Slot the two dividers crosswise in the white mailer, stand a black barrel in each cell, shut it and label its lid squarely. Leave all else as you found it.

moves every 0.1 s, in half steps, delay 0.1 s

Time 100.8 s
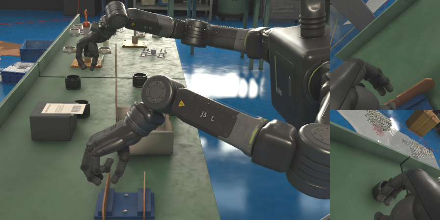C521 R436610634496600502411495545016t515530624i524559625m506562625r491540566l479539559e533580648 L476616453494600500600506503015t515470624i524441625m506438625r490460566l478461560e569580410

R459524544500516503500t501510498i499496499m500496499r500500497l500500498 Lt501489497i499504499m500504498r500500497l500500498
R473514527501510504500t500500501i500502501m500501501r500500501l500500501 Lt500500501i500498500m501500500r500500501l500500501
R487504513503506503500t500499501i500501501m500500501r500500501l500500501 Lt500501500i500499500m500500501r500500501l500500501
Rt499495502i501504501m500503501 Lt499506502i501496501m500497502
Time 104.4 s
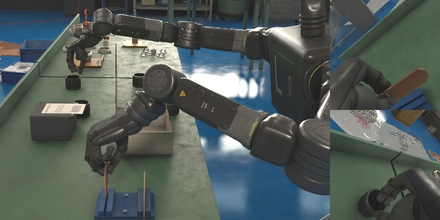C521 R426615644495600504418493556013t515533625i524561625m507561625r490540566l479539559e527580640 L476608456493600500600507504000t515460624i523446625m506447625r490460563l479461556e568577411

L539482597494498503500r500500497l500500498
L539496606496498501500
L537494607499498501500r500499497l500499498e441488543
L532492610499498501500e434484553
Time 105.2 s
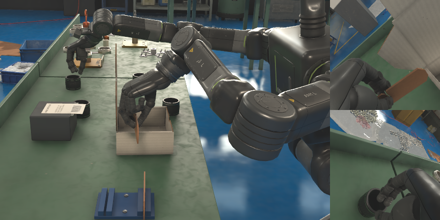C521 R426616644495600504418493556013t515533625i524561625m507561625r490540566l479539559e527580640 L489601498491599496599509507000t515460624i523446625m505447625r490459557l479459552e545572428

L508486609506498497500r500499499l500499499e441482594
L506486607
L505492606503498497500
L503510593
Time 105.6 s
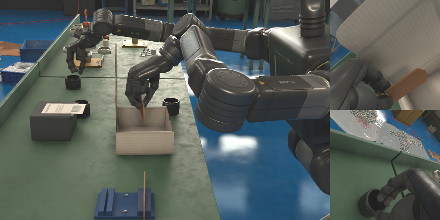C521 R426616644495600504418493556013t515533625i524561625m507561625r490540566l479539559e527581640 L491599522492600498599508508000t515460624i523446625m505447625r490458556l478458551e532568448

L505528575503500500500
L503538540503500500500t501485495m500507497r500499500
L501536513e496516510
L501524499
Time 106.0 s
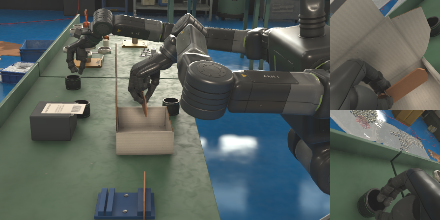C521 R426616644495600504418493556013t515533625i524561625m507561625r490540566l479539559e527580640 L491604538493600499599507509000t515460624i523447625m506447625r490457556l478458551e526570462

hold
hold
hold
hold
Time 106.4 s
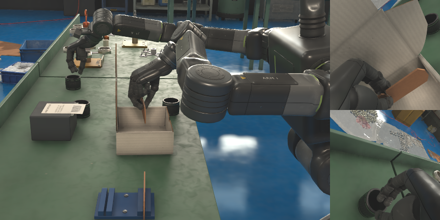C521 R426616644495600504418493556013t515533625i524561625m507561625r490540566l479539559e527580640 L491607538493600500599507509000t514460624i523446625m506447625r490457556l478458551e526571462

hold
L503498494
hold
hold
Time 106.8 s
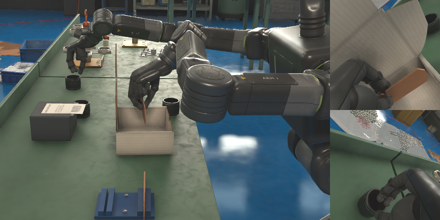C521 R426616644495600504418493556013t515533625i524561625m507561625r490540566l479539559e527580640 L491607538493600500599507509000t514460624i523446625m506447625r490457556l478458551e527571462

hold
L503504500500502503500
L506514500500506506500
L504532499
L501546499500502503500
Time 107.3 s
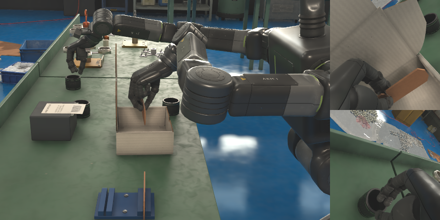C521 R426616644495600504418493556013t515533625i524561625m507561625r490540566l479539559e527580640 L491608538492600500599508507000t514460624i523446625m506447625r490457556l478458551e527572461

L501554499
L503552500
L504544499t500486494i499508497m500508496
L503532497
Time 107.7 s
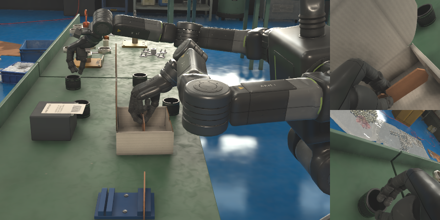C521 R426616644495600504418493556013t515533625i524561625m507561625r490540566l479539559e527580640 L491619538491600499599509507000t514460624i523446625m506447625r490457556l478458551e527579460

L501524499
L501518499e501506499
Le500500500
L501500499501500501500
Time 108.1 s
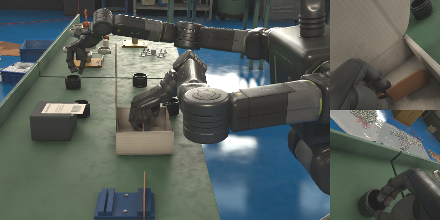C521 R426616644495600504418493556013t515533625i524561625m507561625r490540566l479539559e527580640 L491626538491600500599509506000t514460624i524447625m507447625r490457556l478458551e527582460

hold
hold
Lt500489496i499505498m499506497
Lt500496499i500502499m500502499
L503496497t500501500i500499500m500499500
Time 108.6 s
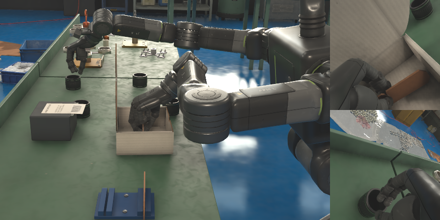C521 R426616644495600504418493556013t515533625i524561625m507561625r490540566l479539559e527580640 L491626538490600500599510506000t514460624i524447625m507447625r490457556l478458551e527582460

Lt500501500i500499500m500499500
Lt500502500i500498500m500498500
L501498499i500498500
hold
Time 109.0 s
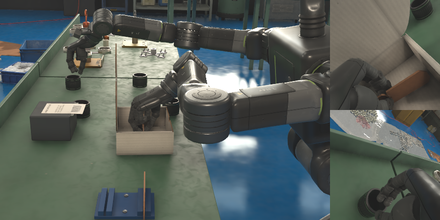C521 R426616644495600504418493556013t515533625i524561625m507561625r490540566l479539559e527580640 L491626538490600500599510506002t514462624i524445625m507445626r490457556l478458551e527582460

Li500498500m500497500r500501502l500501501
Lm500498500r500500504l501502505
Lr500501504l500502503
Ll501502505
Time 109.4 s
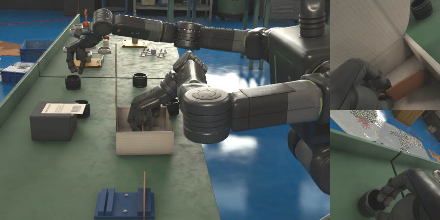C521 R426616644495600504418493556013t515533625i524561625m507561625r490540566l479539559e527580640 L491626538490600500599510506005t514463624i524443625m507443626r490458558l478459552e527582460

Lr500503504l500501504
Lr500502504
Lr500501504
Lr500500502l501500502
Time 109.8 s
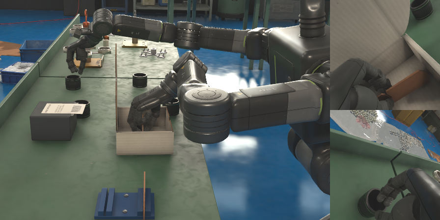C521 R426616644495600504418493556013t515533625i524561625m507561625r490540566l479539559e527580640 L491626538490600500599510506005t514463624i524443625m507442626r490460563l478461558e527582460

Lr500500502
Lt501504500i500496500m499497499
hold
Lm500497500
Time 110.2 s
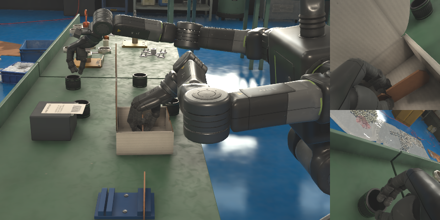C521 R426616644495600504418493556013t515533625i524561625m507561625r490540566l479539559e527580640 L491626538490600500599510506007t515464624i524442625m507442625r490460566l479461560e527582460

hold
hold
hold
L501492499
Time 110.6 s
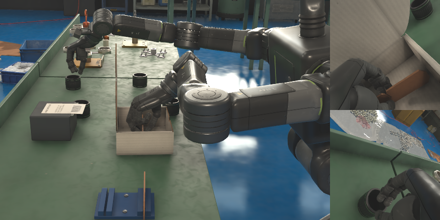C521 R426616644495600504418493556013t515533625i524561625m507561625r490540566l479539559e527580640 L491626538490600500599510506013t515467624i524439625m507439625r490460566l479461560e527582460

L501480499
L503462497
L503438497
L503424486e503456492
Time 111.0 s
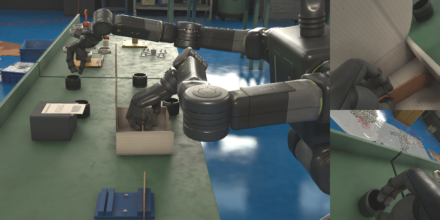C521 R426616644495600504418493556013t515533625i524561625m507561625r490540566l479539559e527580640 L491622538490600500599510506013t515467624i524439625m507439625r490460566l479461560e527580460

L503436452
L502460415499502499500
L505482395497502500500
L508492390
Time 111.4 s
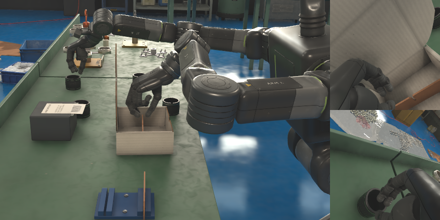C521 R426616644495600504418493556013t515533625i524561625m507561625r490540566l479539559e527580640 L491610529490600500599510506013t515467624i524439625m507439625r490460566l479461560e530574452

L509500391497500500500e558502405
L509504391497502500500e565500412
L509504391497502500500
L509506391497500500500
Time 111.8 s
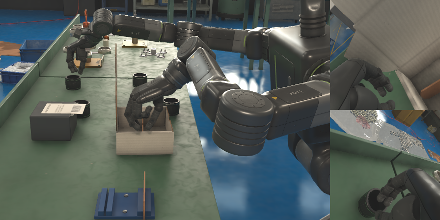C521 R426616644495600504418493556013t515533625i524561625m507561625r490540566l479539559e527580640 L493610506490599498599510505013t515467624i524439625m507439625r490460566l479461560e542574431

L509506391
L509510391499502499500
L507510391500502497500e592504442
L507510391503500497500e593500449
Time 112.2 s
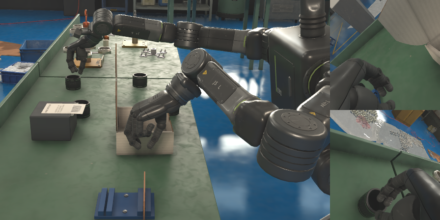C521 R426616644495600504418493556013t515533625i524561625m507561625r490540566l479539559e527580640 L494612483490599497599510504013t515467624i524439625m507439625r490460566l479461560e560577415

L507510397503500497500e585502460
L505510407503500497500e575504470
L504504431503500497500
L504502453
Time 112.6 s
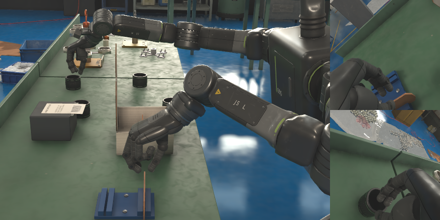C521 R426616644495600504418493556013t515533625i524561625m507561625r490540566l479539559e527580640 L495614461493600499600508504013t515467624i524439625m507439625r490460566l479461560e579577406

L503502477
L500498494500500500500
hold
hold
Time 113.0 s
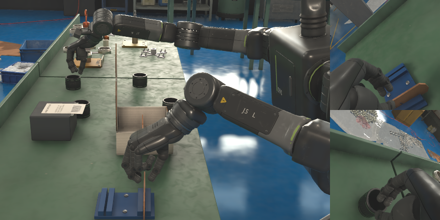C521 R426616644495600504418493556013t515533625i524561625m507561625r490540566l479539559e527580640 L496615455494600500600506504013t515467624i524439625m507439625r490460566l479461560e583577405

hold
L503498500
L503498503
hold
hold
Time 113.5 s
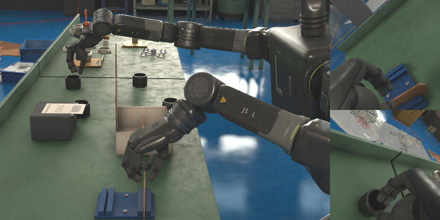C521 R426616644495600504418493556013t515533625i524561625m507561625r490540566l479539559e527580640 L496615455493600500600507504013t515467624i524439625m507439625r490460566l479461560e583577405

L501500501
L501514501
L500530500
L501534499
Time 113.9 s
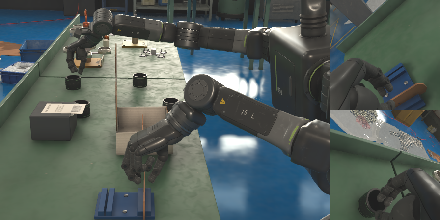C521 R426616644495600504418493556013t515533625i524561625m507561625r490540566l479539559e527580640 L496617456494600499600506504013t515467624i524439625m507439625r490460566l479461560e583578405

L503528500
L503514500
L503504500
hold
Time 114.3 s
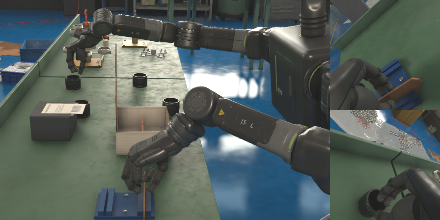C521 R426616644495600504418493556013t515533625i524561625m507561625r490540566l479539559e527580640 L496622456494600500600506504013t515467624i524439625m507439625r490460566l479461560e584579405

hold
L500500500t500496500i500504500m500505500
hold
Lt500496500i500505500m500505500
L503498500t500496500i500505500m500505500
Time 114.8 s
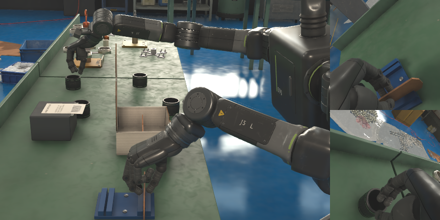C521 R426616644495600504418493556013t515533625i524561625m507561625r490540566l479539559e527580640 L495622456494600500600506504006t515464624i524442625m507443625r490460566l479461560e584579405

Li500505500m500505500
L503496500t500496500i500505500m500505500
L503482500t500497499i499501499m499502499
L503464500t501490496i498503498m499504497r500499498l500500498
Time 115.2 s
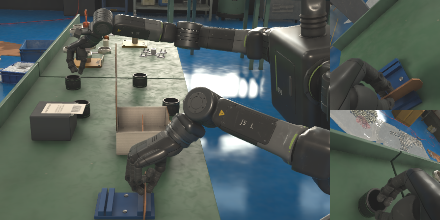C521 R426616644495600504418493556013t515533625i524561625m507561625r490540566l479539559e527580640 L496622456494600500600506504000t515462625i524447626m507447626r490460566l479461560e584579405

L500436500t502484493i498505497m499507495r500500497l500500497
L501416501500504500500t502484493i499507497
L501414510501512499500t501485494i499508497m499507496r500500497l501500497
L501426518501522499500r500500497
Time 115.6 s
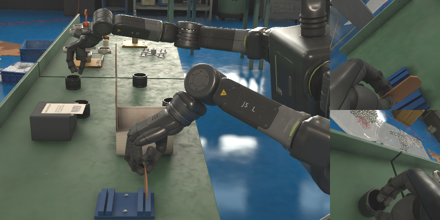C521 R426616644495600504418493556013t515533625i524561625m507561625r490540566l479539559e527580640 L496608456493600500600507502000t516460623i524446625m507447625r490460563l479461557e583577405

L502454524501532499500r500500497l501499498e493482501
L504480530500538500500r500500497l500500498e496488501
L509494540500538500500e492498503
L513496549501538499500r500499497l500500498
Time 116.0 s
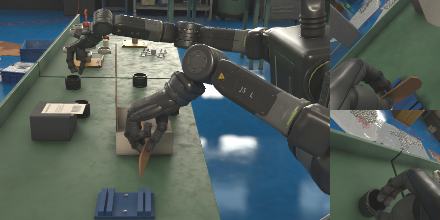C521 R426616644495600504418493556013t515533625i524561625m507561625r490540566l479539559e527580640 L496601461495600501597506479000t515460623i524447625m506447625r491460560l479460554e581573405

L516494558501538499500
L517494562501538499500
L519492569501538499500r499499499l500499499
L519490572500538500500
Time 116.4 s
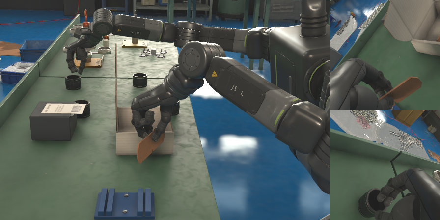C521 R426616644495600504418493556013t515533625i524561625m507561625r490540566l479539559e527580640 L499600474496600503588505452000t515460623i524447625m506447625r491459557l479460553e577574407

L517490579500538500500
L517492585500540500500r500499499l500499499
L513492589500540500500e439494533
L509492590500538500500e435492540
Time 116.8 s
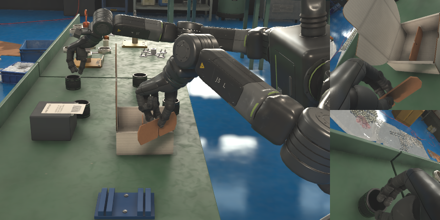C521 R426616644495600504418493556013t515533625i524561625m507561625r490540566l479539559e527580640 L502598491498600504570504429000t515460623i524447625m506447625r490458556l478459551e567574411

L503492593501538499500e429496548
L498494593503538500500e431500553
L492498593501538501500
L483498593501538501500
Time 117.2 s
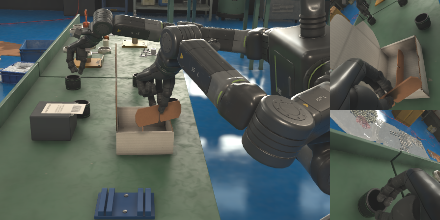C521 R426616644495600504418493556013t515533625i524561625m507561625r490540566l479539559e527580640 L502597511499600505548505412000t515460623i524447625m506447625r490458556l478458551e553573421

L474498595501538501500
L466502591501538501500
L461510585503536503500
L462520572503530503500e455512579
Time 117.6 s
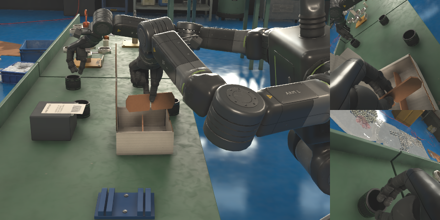C521 R426616644495600504418493556013t515533625i524561625m507561625r490540566l479539559e527581640 L496598531500600505521505402000t515460623i524447625m506447625r490458556l478458551e537574438

L476530544503518503500
R503496497 L492534517501508501500t500486495r500499500
L500522500
L501506496
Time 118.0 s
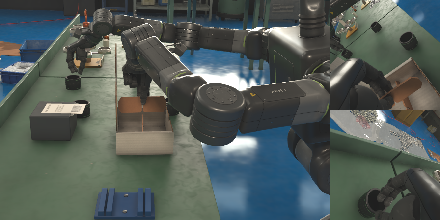C521 R426616644495600504418493556013t515533625i524561625m507561625r490540566l479539559e527580641 L491604540500600506509506401000t515460623i524447625m506447625r490457556l478458551e531577449

hold
hold
hold
hold
hold
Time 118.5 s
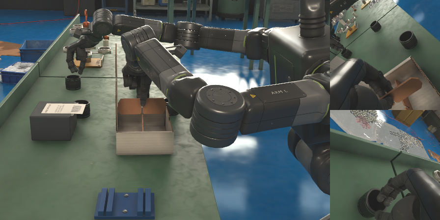C521 R426616644495600504418493556013t515533625i524561625m507561625r490540566l479539559e527580640 L491605539500600506510506401000t515460624i524447625m506447625r490457556l478458551e531578449

L501496496
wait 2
L503498497
hold
R503502497 L504500499501502501500
R503512497 L506506497504506501500
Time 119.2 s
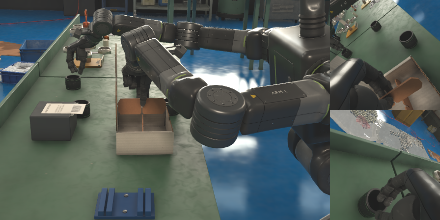C521 R426616644495600504418493556013t515533625i524561625m507561625r490540566l479539559e527580640 L491605539500600506510506401000t515460624i524447625m506447625r490457556l478458551e531578449

R503522497 L506516497504508501500
R501528499 L504526496503508500500
R501526499 L504530499
R501520499 L503528497500502500500
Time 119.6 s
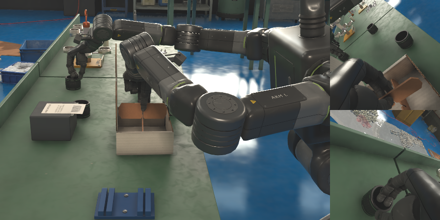C521 R426621644495600504418493556013t515533625i524561625m507561625r490540566l479539559e527582641 L491609539500600509504509400000t515460624i524447625m506447625r490457556l478458551e532581448

R503512497 L503522497
L503520497
L504520499
L501520499
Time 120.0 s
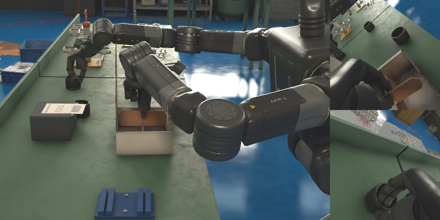C521 R426624644495600504418493556013t515533625i524561625m507561625r490540566l479539559e527584641 L491614539500600509504509400000t515460624i524447625m506447625r490457556l478458551e532584448

L501520499
L501518499
L503514497
L503508497
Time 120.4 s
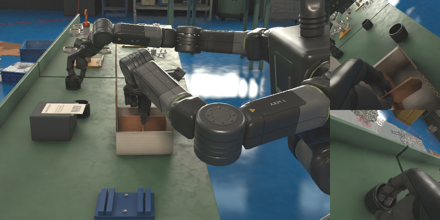C521 R426624644495600504418493556013t515533625i524561625m507561625r490540566l479539559e527584641 L491618539500600509504509400000t515460624i524447625m506447625r490457556l478458551e532587448

hold
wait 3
Li498508497m500507497
hold
hold
